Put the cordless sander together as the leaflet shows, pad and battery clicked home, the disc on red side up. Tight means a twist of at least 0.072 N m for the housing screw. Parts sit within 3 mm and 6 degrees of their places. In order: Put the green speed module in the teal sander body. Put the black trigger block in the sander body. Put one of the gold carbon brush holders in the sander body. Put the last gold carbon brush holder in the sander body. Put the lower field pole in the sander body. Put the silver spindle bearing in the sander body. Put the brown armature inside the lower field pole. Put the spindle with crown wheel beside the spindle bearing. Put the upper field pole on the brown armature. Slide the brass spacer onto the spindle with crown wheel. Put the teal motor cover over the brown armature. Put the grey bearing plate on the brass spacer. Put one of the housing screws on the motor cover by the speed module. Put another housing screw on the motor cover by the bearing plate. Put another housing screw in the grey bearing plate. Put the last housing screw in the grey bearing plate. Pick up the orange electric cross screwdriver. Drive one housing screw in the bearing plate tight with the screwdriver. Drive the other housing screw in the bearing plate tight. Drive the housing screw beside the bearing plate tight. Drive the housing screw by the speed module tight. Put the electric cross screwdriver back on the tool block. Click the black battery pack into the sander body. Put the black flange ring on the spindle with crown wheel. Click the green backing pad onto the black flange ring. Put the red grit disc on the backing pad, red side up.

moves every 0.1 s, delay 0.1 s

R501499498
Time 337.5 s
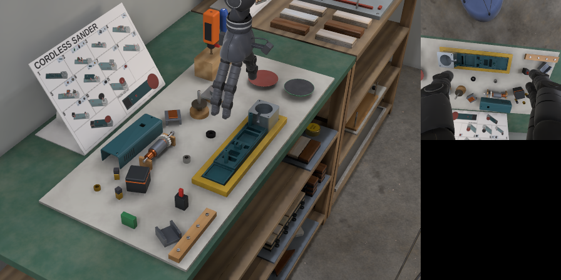C539 R517717571500600500453500412152t500408677i515590678m485590678e592604647

R501497499
R500494499e499497500
R500489499e498492500
R500484498e498487500
R501480498e498483500
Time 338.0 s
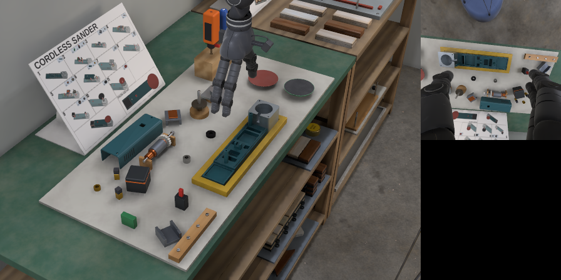C539 R516714571500600500453500412152t500408677i515590678m485590678e592600647

R501475498e499479500
R501472498e500477500
R500473499e500478499
R500476499e499480500
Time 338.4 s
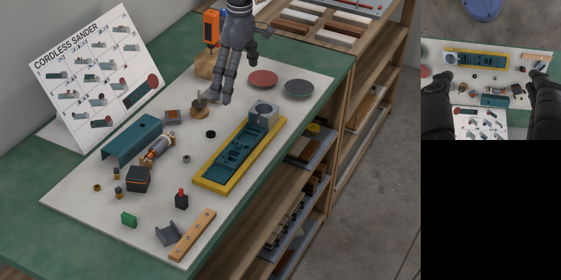C539 R517705571500600500453500412152t500408677i515590678m485590678e592593647

R500476499e499480500
R501478498e498481500
R501478498e498481500
R501479498e498481500
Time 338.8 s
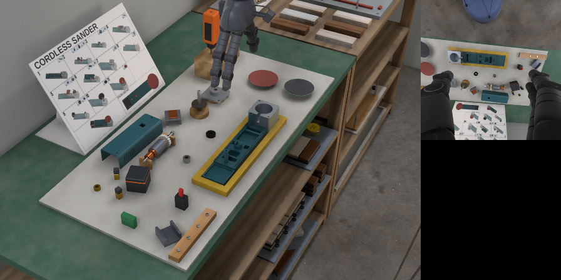C539 R517694571501600500453500412152t500408677i515590678m485590678e592581647

R500477498e499480500
R501478498e498481500
R501477498e498480500
R501477499e498479500
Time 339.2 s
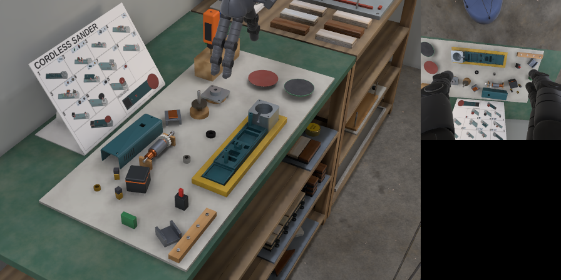C539 R517685571500600500453500412152t500408677i515590678m485590678e592572647

R500476499e499479500
R500478498e498481500
R501476498e499480500
R501478498e498480500
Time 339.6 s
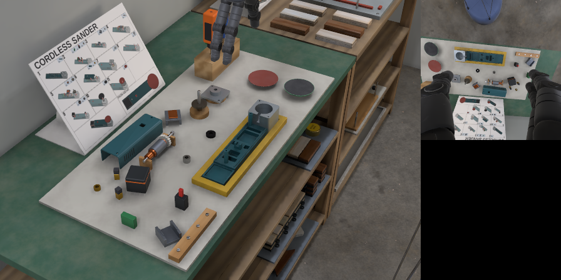C539 R516676571500600500453500412152t500408677i515590678m485590678e592563647

R501477498e498480500
R500477498e498480500
R500476498e499480500
R501477499e499480500
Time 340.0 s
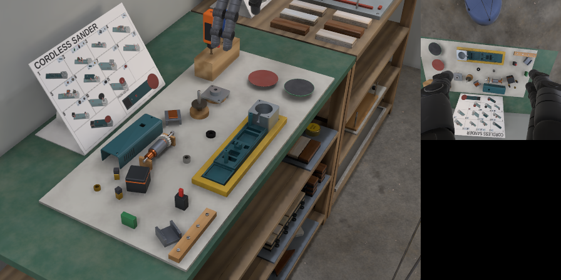C539 R516667571500600500453500412152t500408677i515590678m485590678e592554647

R501478498e499481500
R501479498e498482500
R500482498e497483500
R500486498e497486501
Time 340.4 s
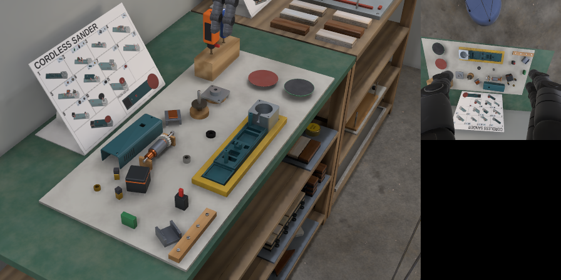C539 R517658571500600500453500412152t500408677i515590678m485590678e592545647

R501492498e497493501
hold
hold
hold
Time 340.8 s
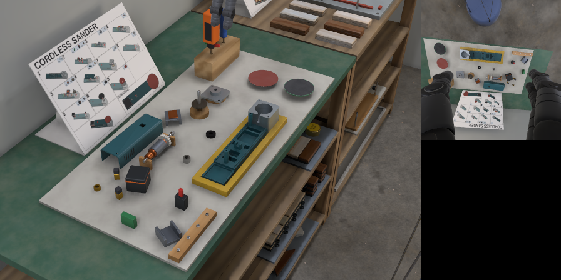C539 R517656571501600500453500412152t500408677i515590678m485590678e591543647

hold
hold
B501501503
B505505514
B511511531
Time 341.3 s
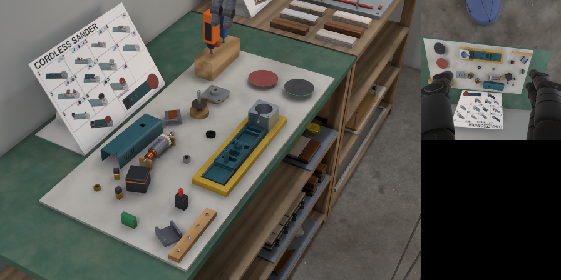C539 R516655569500600500454500411152t500408677i515590678m485590678e589543646

B517517548
B521522560
B523524565
B523523564
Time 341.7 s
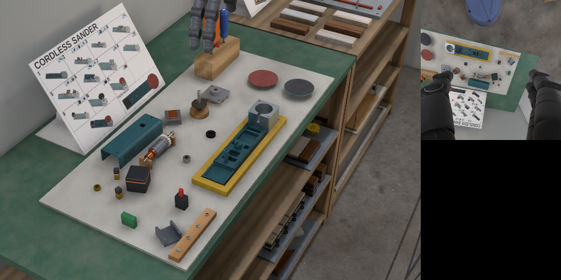C539 R501656542501600500467500406152t500408677i515590678m485590678e568543631

R505496500 B519520555
B515515542
B508508523
hold
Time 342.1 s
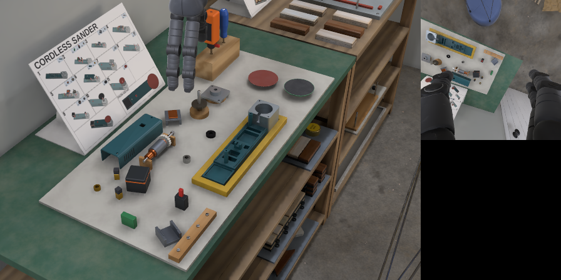C539 R490656512501600501481501402152t500408677i515590678m485590678e542542609

hold
hold
hold
hold
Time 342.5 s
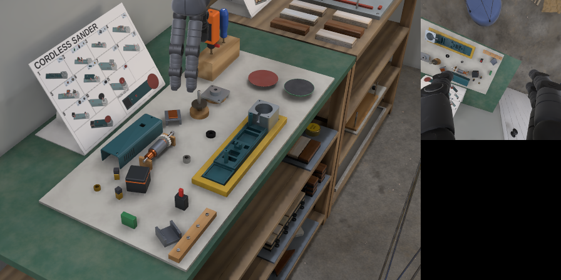C539 R492655512500600500481500402152t500408677i515590678m485590678e540543607

hold
hold
hold
hold
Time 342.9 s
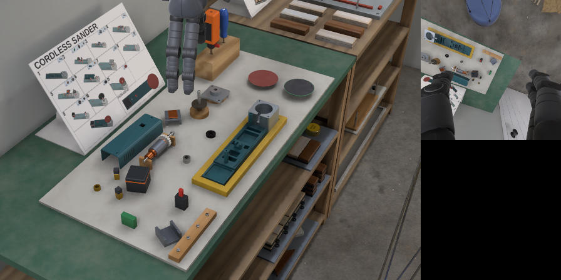C539 R491655512501600500481500402152t500408677i515590678m485590678e540543606

hold
hold
R499501498500501500500
R496503498500503500500
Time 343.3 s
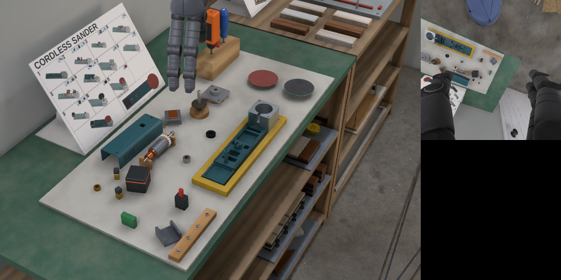C539 R491656512500600500481500402152t500408677i515590678m485590678e540543607

R492507498499505500500
R487511499499508500500
R483516500499511500500
R478520501498514500500
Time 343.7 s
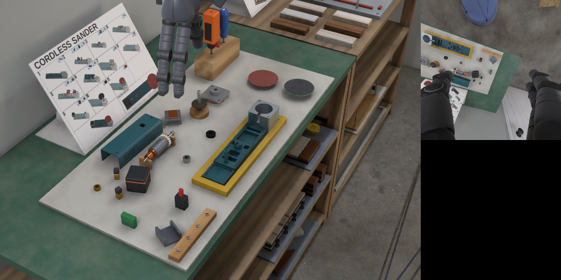C539 R485660512501600498470499405152t500408677i515590678m485590678e537548606

R475524502498515500500
R472529504498518500500
R470533505498520500500
R468538507498522500500
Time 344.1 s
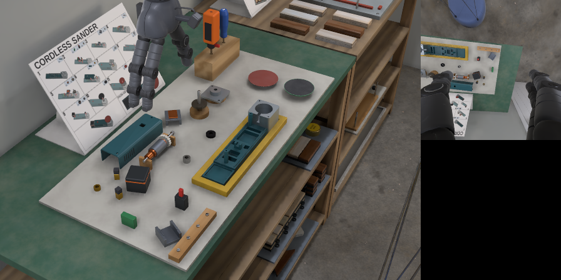C539 R475670514501600496450497413152t500408677i515590678m485590678e533557607

R467541509499523500500e485537498
R467545512499524500500e485540497
R469548513500524500500e487542499
R471551516500525500500e487546499
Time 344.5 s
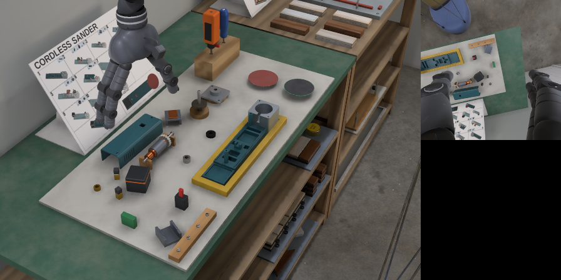C539 R459691519501600494421497438152t500408677i515590678m485590678e525576606

R473552518500525500500e489545500
R475553520501525500500e490545498
R478554521502524500500e492544498
R481552521502523501500e493543497
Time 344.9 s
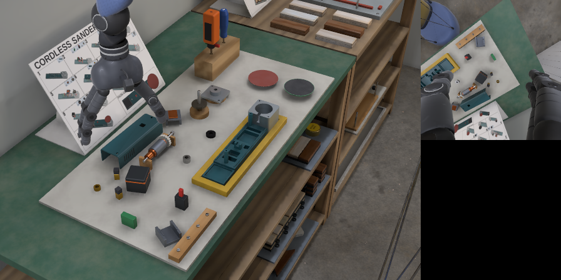C539 R449711526501600494406499466152t500408677i515590678m485590678e522589606

R485548521502522501500e495540498
R488547521502520501500e496538497
R491541519502517501500
R493537517502515501500
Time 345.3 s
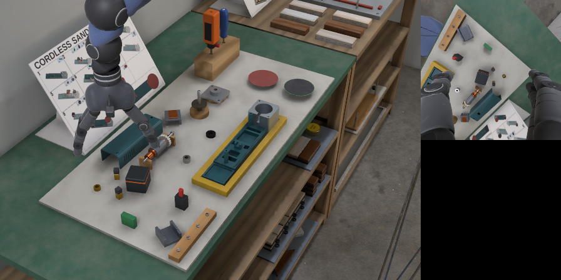C539 R442733536500600497400500498152t500408677i515590678m485590678e520608606

R496532515502514500500
R497525512502511500500
R498518509502508501500
R500512505501505501500
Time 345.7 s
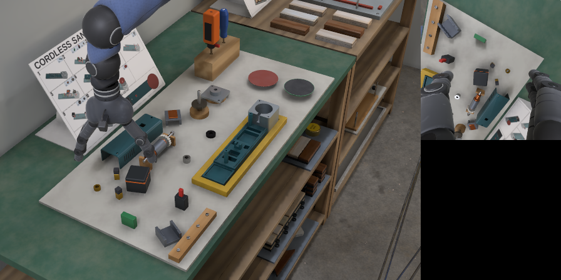C539 R441744542501600499401501514152t500408677i515590678m485590678e520616606

R501504502
hold
R501498499
Re498500494
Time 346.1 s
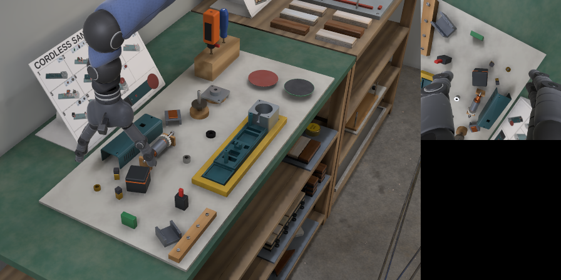C539 R440746543500600500401500517152t500408677i515590678m485590678e520619606

hold
R500504498t500508500i500492500m500492500
R500514496t500512500i500488500m500488500
R500528494t500511500i500489500m500489500
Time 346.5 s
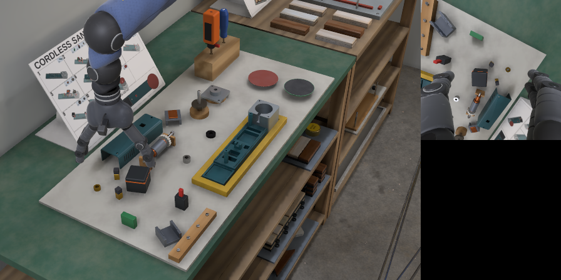C539 R440748543500600500401500517150t500413677i515585679m485585679e520618606

R499539493500499501500t500509499i500490499m500490499
R499539494t500507500i500489500m500489500e498529481
R499531496t500506500i500489500m500489500e499522483
R500516496t500506500i500488500m500488500
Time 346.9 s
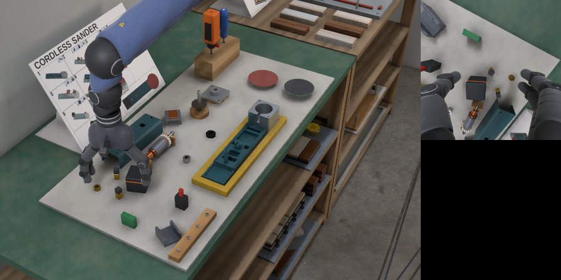C539 R439765540500600500401500516120t500426677i515569678m485569678e519630599

Rt500507500i500489500m500489500
Rt500507500i500489500m500489500
R501499499t500508500i500488500m500488500
Rt500509500i500488500m500488500
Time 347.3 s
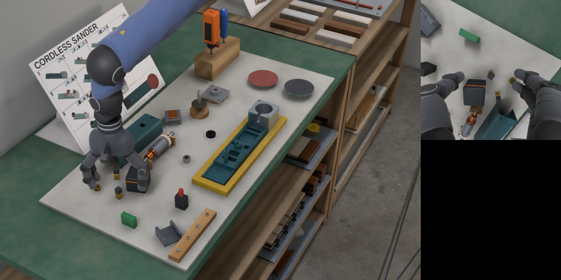C539 R439766540499600499401500516098t500434677i515555678m485555678e519631599

Rt500509500i500488500m500488500
Rt500509500i500488500m500488500
Rt500509500i500488500m500488500
Rt500509500i500488500m500488500
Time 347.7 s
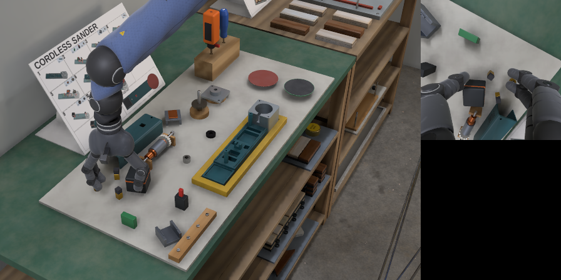C539 R439766540500600499401500516076t500444677i515543678m485543678e519631598

Rt500511500i500488500m500488500
Rt500511500i500487500m500487500
Rt500512500i500487500m500487500
Rt500512500i500494500m500494500
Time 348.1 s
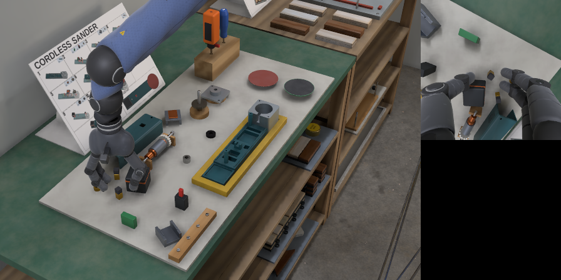C539 R439766540499600499401500516048t500457677i515528678m485528678e519631598

Rt500513500i500495500m500495500
Rt500513500
Rt500504499i500497499m500497499
R501498499t500512495i500489496m500489496
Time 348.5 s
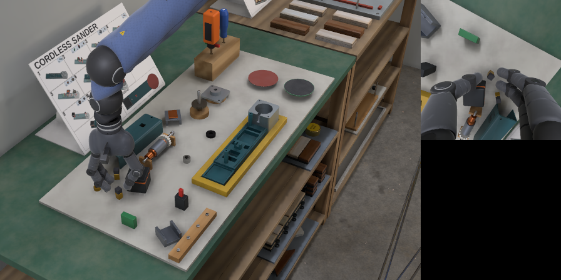C539 R439766540499600499401500516026t500472677i515521678m485521678e519631598

R502497498t500503499i500499499m500499499
Rt500513497i500492498m500492498
Rt500519493i500487495m500487495
Rt500497502i500504502m500504502
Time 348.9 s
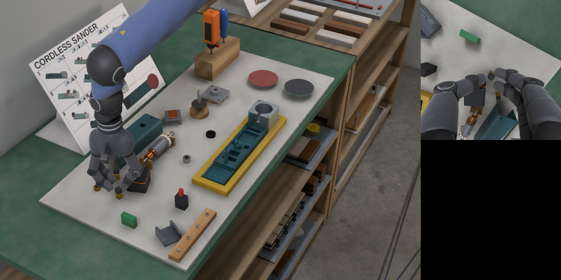C539 R439766540499600499401500516009t500482674i515514676m485514676e519631599

Rt500492504
R501501499500501500500i500511504m500511504
R501505499500504500500
R501509499500507500500
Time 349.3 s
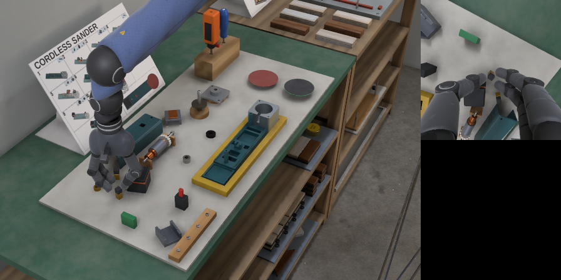C539 R439767540500600499402500518018t500479676i515519678m485519678e520632598

R500511499500509500500
R499509500500509500500
R500507500500508500500
R501506499501507500500
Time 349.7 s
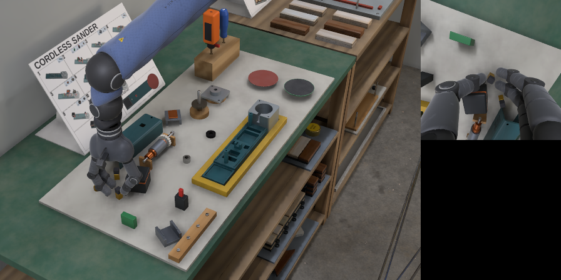C539 R439771540500600499404500529018t500479676i515520678m485520678e520636597

R501505499
hold
R501500499500500500500
R501499499
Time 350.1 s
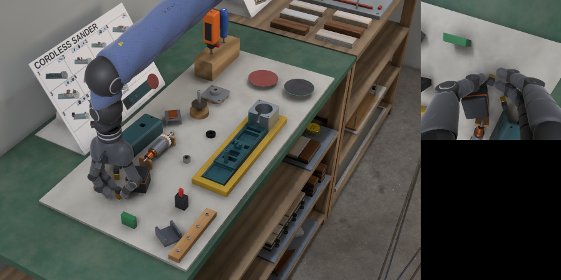C539 R439773540500600500406500533018t500479676i515520678m485520678e520639596

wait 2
R501485499500499500500
R501473499500496500500
R500470502500485500500e497476502
R500478504501472500500
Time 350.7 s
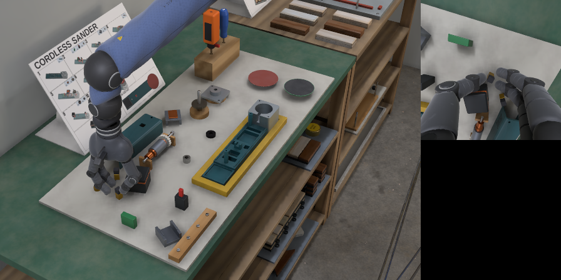C539 R439768540500600500405500531018t500479676i515520678m485520678e520635598

R499484505501465500500
R499490505501464499500
R500493505501464499500e498484490
R499494504501465500500
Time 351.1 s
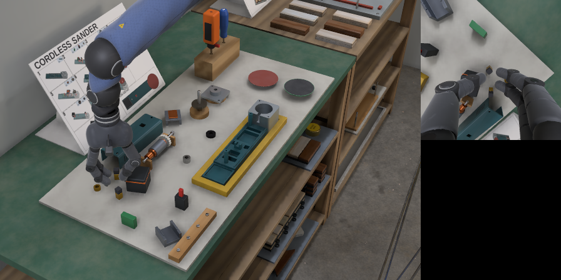C539 R438761543500600500402500481019t500479676i515520678m485520678e519623597

R500495503501464500500e500493494
R500496503501464500500e500499496
R500496503501464500500e501503499
R500497503501464500500e500503498
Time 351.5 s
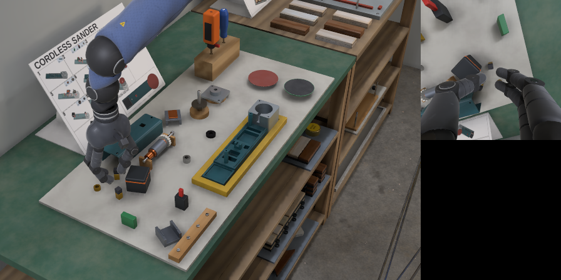C539 R438760544500600501420500440019t500479676i515520678m485520678e518620597

R501498503501465500500e501504500
R500498503501464501500
R500498503501465501500e501503502
R500497503501464501500e499504502
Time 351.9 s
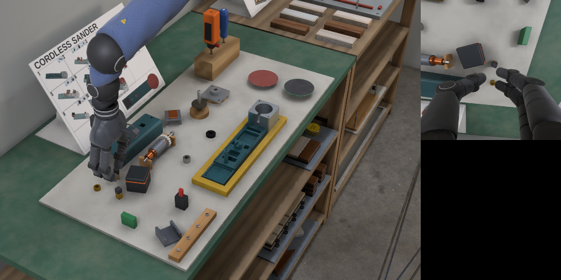C539 R437760546498600501467501406019t500479676i515520678m485520678e519618599

R500498504501464500500
R500498503501464501500e500502502
R500498502500465501500
R500498503500465500500e502506504
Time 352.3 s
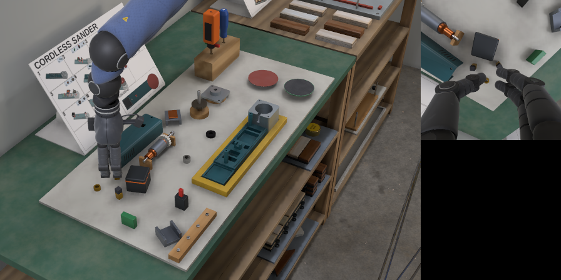C539 R437759548497600501512501401019t500479676i515520678m485520678e519617601

R499497503501463501500
R501499503501464501500e500508504
R500498503500464501500
R501499504500464500500e501507504
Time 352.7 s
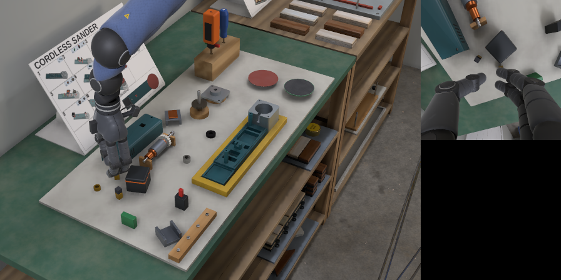C539 R436759549495600499559502419019t500479676i515520678m485520678e519617604

R499498503500464501500e500503501
R500499503500464501500e500508502
R499498502500464501500e499505499
R500500503500464500500e500508498
